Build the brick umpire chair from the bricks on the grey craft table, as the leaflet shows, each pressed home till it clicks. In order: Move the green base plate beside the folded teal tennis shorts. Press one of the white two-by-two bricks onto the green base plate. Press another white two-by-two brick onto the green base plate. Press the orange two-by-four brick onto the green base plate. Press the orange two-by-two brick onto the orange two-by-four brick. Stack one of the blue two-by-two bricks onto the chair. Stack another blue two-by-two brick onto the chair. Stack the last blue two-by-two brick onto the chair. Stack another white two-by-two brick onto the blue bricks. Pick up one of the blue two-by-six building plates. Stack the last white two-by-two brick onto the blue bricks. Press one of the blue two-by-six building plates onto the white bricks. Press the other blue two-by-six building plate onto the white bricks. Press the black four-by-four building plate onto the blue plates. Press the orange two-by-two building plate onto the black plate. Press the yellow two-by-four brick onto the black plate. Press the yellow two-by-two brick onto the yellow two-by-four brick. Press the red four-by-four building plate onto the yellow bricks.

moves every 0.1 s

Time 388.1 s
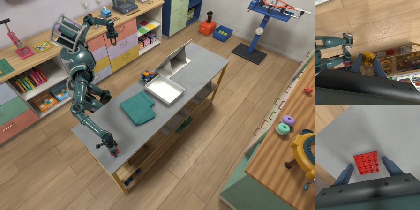C553 R413829384500600500449500586086e357757430 L386769651500600499593501535031e322728689

hold
hold
hold
hold
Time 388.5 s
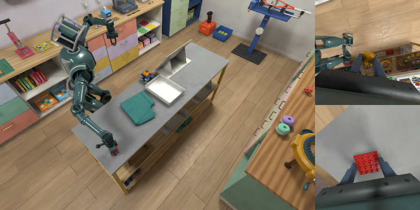C553 R413829384500600500449500586063e357757430 L386769651500600499593501535031e322728689

hold
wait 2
R501492500500499500500 L508493492500504500500
R501484504500497500500e494501499 L517487482500509500500
R503478519500490500500 L527493471500512500500
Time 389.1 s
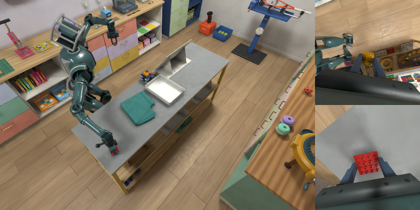C553 R414826384500600500448500586063e356757430 L388767649500600499595501531031e327726687

R505473536500483500500 L535504462500515500500
R506476549500479501500 L540512457500517500500
R507485557501478501500e482501501 L541516456499517499500
R508490560501478500500e487502501 L542517455499517499500
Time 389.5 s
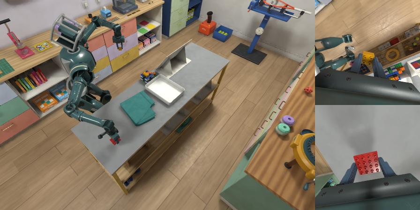C553 R416816405500600499425500566063e345756430 L407770630499600500600501505031e349724677

R509492561501478500500e493500501 L542518456500517499500e545502464
R508493562501477501500e499499500 L542519455500517499500e543504460
R508494561501477501500e504499499 L542518455499517499500e540509457
R508494562501477500500e510498499 L542518455499518499500e537512453
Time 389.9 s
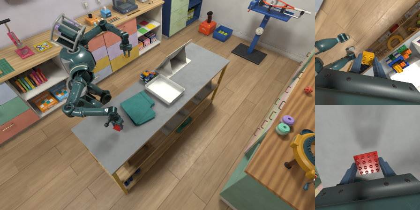C553 R419812431500600499407500537063e344756430 L426778610498600500598501479031e369726659

R509494562501477500500e515497499 L542518457499518499500e532513450
R508493562501477501500e520495498 L538519460500516499500
R508493561501478501500e527494499 L533520465500514499500
R508494561501478501500e532494500 L525520475500511498500
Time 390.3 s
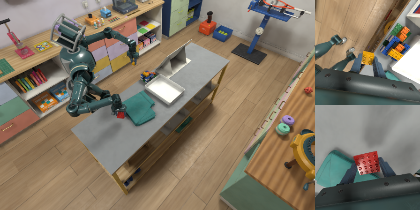C553 R422809458500600499400500503063e353753430 L442786593498600500590501456031e382732637

R508493562501477500500 L516519484500508499500
R508493562501477500500 L508512493500505499500
R507493562501477501500
R508493560501478500500 L501500501
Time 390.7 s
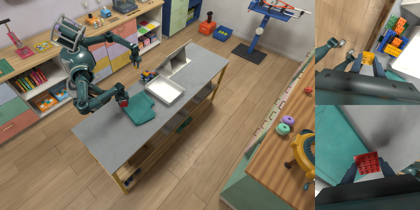C553 R426806485500600499405499468063e372748433 L447791588500600500585500448031e385736631

R508493560501478500500
R508493560501477500500
R508493560501477500500
R507496555501480500500e546484534
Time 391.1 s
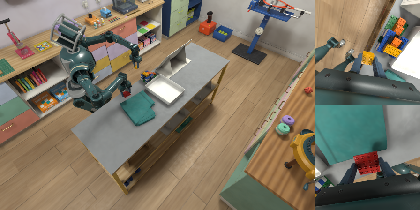C553 R429803508500600500419500441063e396742444 L447791588500600500586500448031e385736631

R507499549501482500500
R505504537500485500500
R503509525500489500500
R502507512
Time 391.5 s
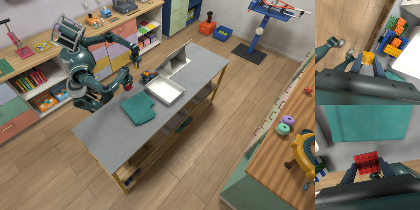C553 R431804529499600500438499422063e409738458 L447791589500600500586500448031e385736631

R501502503501498500500
hold
hold
B501501499
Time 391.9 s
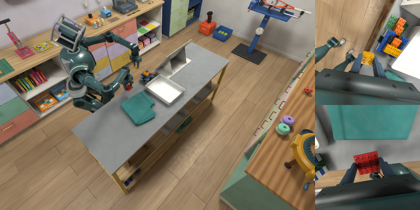C553 R431805529499600500439500420063e409739458 L447791588500600500586500448031e385736631

B508505489
B520512472
B531519455
B538522446
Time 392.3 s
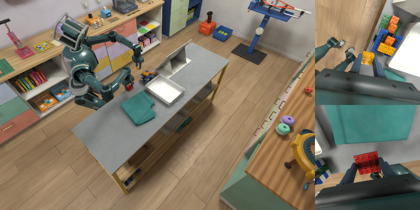C553 R434805528499600501433500426063e407739458 L455791585500600500581500442031e396736632

B539522446
B532519455
B520512471
hold
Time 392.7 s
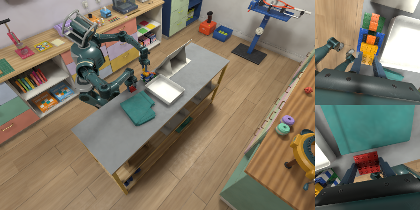C553 R440805525499600500424500435063e404739459 L468792579499600500573500431031e416736633

hold
hold
hold
hold
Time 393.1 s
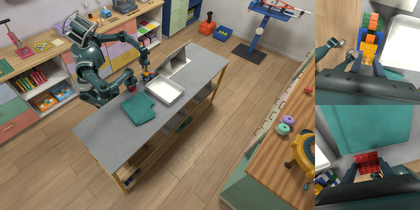C553 R440805524499600501424500435063e404739459 L468791578500600500573500431031e416736633

hold
L501508500
L503516500
L503519499
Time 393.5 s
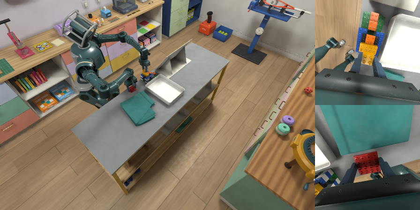C553 R440805524499600501424500435063e404739459 L468795579499600500573500431031e416738633

L503516499500499499500
L501509500
hold
hold
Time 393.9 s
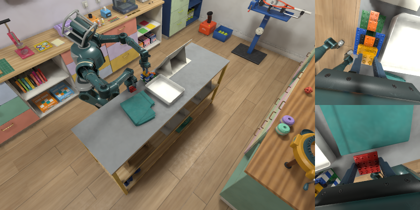C553 R440805524499600501424500435063e404739459 L469799578500600500573500432031e417740632

hold
L502503505500500501500
L504506509499500502500
L503505507
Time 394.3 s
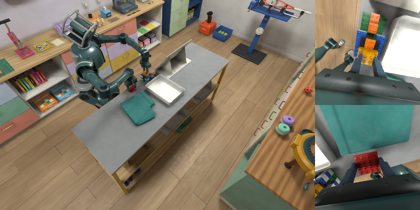C553 R440805524499600501424500435063e404739459 L470801581498600499573500432031e417741633

L501503502
hold
hold
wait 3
L500499499501501499500
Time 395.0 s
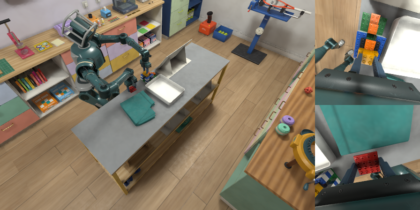C553 R440805524499600501424500435063e404739459 L470801581499600499573500432031e417742633

L499499498
L499499499501500499500
L500500500
hold
hold
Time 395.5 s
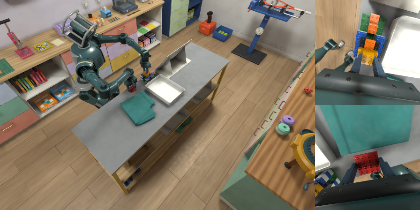C553 R440805524499600501424500435063e404739459 L470801581500600500573500432031e417741633

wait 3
L500501500
L500502500
L500503500
L500504500
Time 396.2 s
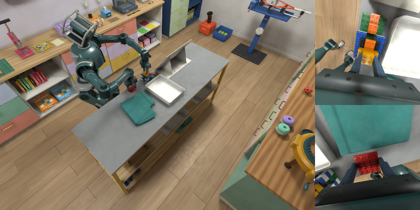C553 R440805524499600501424500435063e404739459 L470802581500600500573500432031e417742633

L500506500
L500508500
L500511500500500501500
L500511500
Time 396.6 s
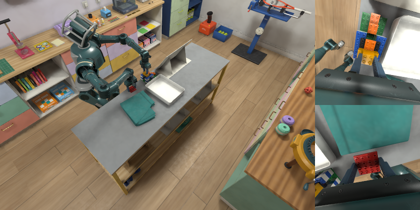C553 R440805524500600501424500435063e404739459 L470803581500600501573501432031e417742633

hold
hold
L499505500
L499501500500500500512
L499500500
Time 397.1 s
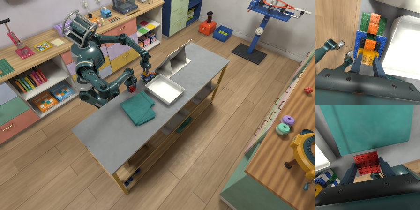C553 R440805524499600501424500435063e404739459 L470803581500600501573501432035e417742633

hold
hold
L501498500
L501493500
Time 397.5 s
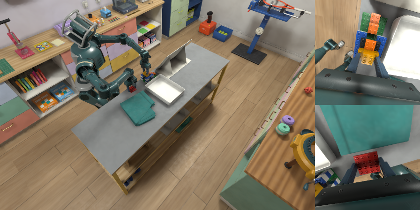C553 R440805524499600501424500435063e404739459 L470802581500600501573501432043e417742633

L499485502499500500500
L493478511e499482517
R500499501 L486475522e496480533
R503490507500499500500 L478483536e493486549
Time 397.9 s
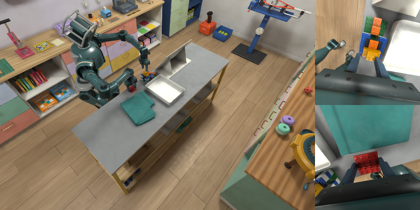C553 R440805524499600501424500435063e404739459 L468795584500600500573500432043e416736641

R508482515 L471495546
R515481526500498500500 L468503550
R520484536500497500500 L468506550
R523488543500497500500 L468508551e475500553
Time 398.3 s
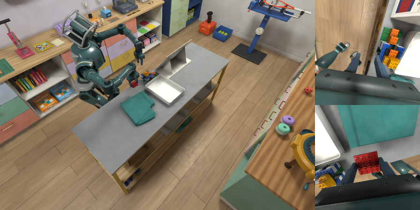C553 R446797535499600501426500433063e412735468 L453793606500600500573499432043e408735667

R525491547500497500500 L468509551e471500550
R526493548500497499500 L468508550
R525495547500497499500 L468508550501500500500
R526496547501497499500 L468509551
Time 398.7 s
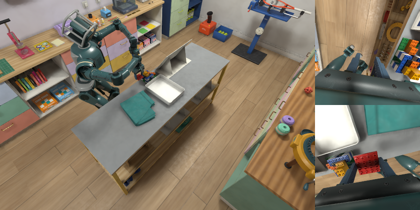C553 R456794556499600500429499430063e425732489 L439797628501600500573499432043e393736688

R526496547501497499500 L469509550
R524498544e514499548 L471510546e456506532
R521501539500498499500e510500544 L474512540e460506524
R517506529500498499500 L481514529e470507517
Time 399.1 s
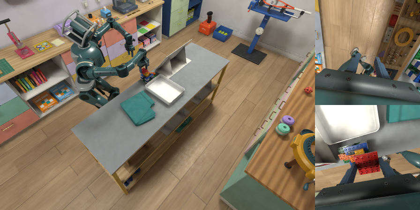C553 R465793574499600500431500428063e431733510 L427801646501600500573500432043e373739702

R511510518 L488515518
R506507508500499500500 L494509509
R502502502
hold
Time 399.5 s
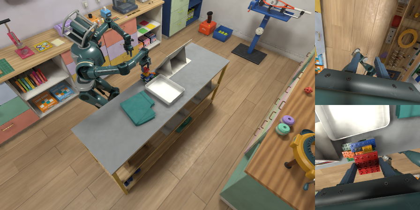C553 R469795581499600500433499426063e432735517 L422805653500600500573500432043e368741705

hold
hold
hold
R500500499
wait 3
R501503495
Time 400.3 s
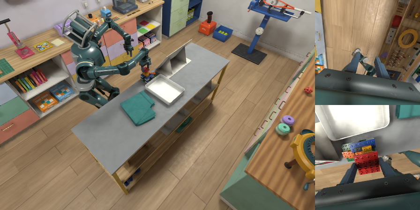C553 R469796581499600500433500426063e432735516 L422805653500600500573500432043e368741705

R502506491500501500500
R502507493
R501506498
hold
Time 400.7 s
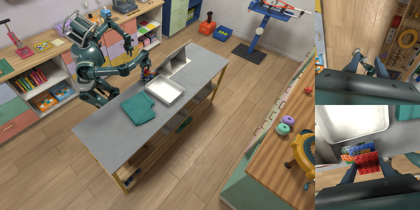C553 R470798578499600500432499427063e432736514 L422805653500600500573500432043e368741705

hold
R500500500
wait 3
R500501500
R500502500
R500504500
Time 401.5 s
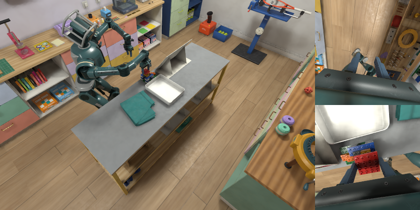C553 R470799578499600500432500427063e432736514 L422805653500600500573500432043e368741705

R500505500
R499508500
R499510500
R499510500
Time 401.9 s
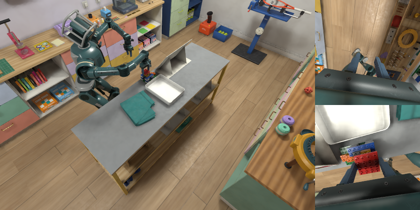C553 R470800578500600500432500427063e432737514 L422805653500600500573500432043e368741705

R499510500
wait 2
R499505500
R499500500500500500511
R499499500
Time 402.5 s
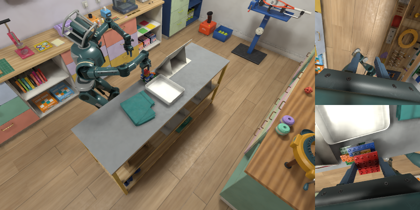C553 R470800578500600500432500427067e432737514 L422805653500600500573500432043e368741705

hold
L500500500
R501499500
R501493500
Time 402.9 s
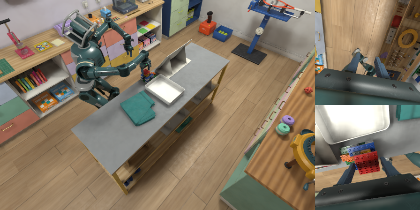C553 R470799578500600500432500427074e432737514 L422805653500600500573500432043e368741705

R498484499
R488473490
R478467480
R467470471
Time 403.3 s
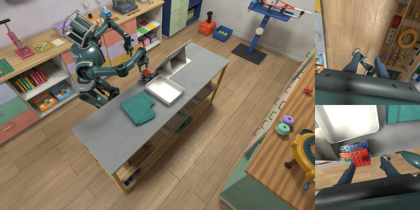C553 R463787572500600501432501427074e430731507 L422805653500600500573500432043e368741705

R459477465500500501500e483483453
R455481461
R454484460500500501516
R458488463
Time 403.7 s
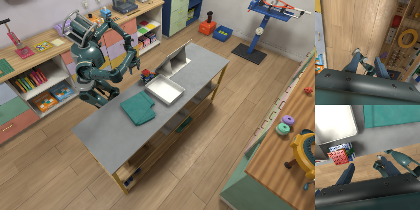C553 R444779555500600501432501427082e422725486 L422805653500600500573500432043e368741705

R462493467
R470500474
R479506482
R489505491
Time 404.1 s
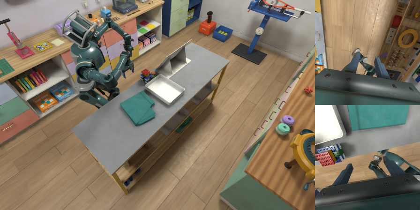C553 R433779545500600501432501427090e414727473 L422805653500600500573500432043e368741705

R496502497
hold
hold
hold
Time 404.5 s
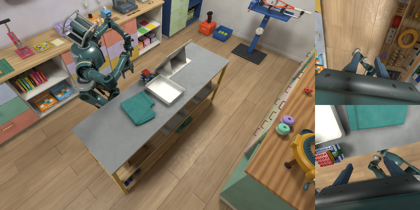C553 R433780545499600501432500427090e414727472 L422805653500600500573500432043e368741705

hold
hold
hold
hold
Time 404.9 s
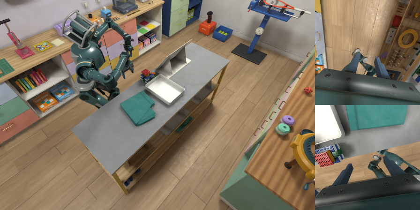C553 R433780545499600501432500427090e414727472 L422805653500600500573500432043e368741705

done
